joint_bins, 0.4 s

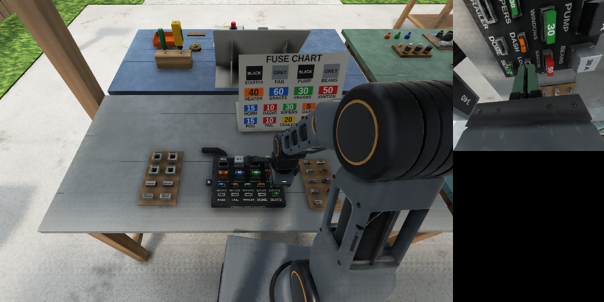R joints -11 16 135 0 28 -86, 372 62 72, 1 0 -100, 99 14 1, 4. Torso joints 534. Base. Head 8 54. Camera 13 177 703, 58 8 -81, 14 -99 0

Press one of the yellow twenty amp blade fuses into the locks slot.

128 134 127 128 123 128 0 128 128 128 128 128 128
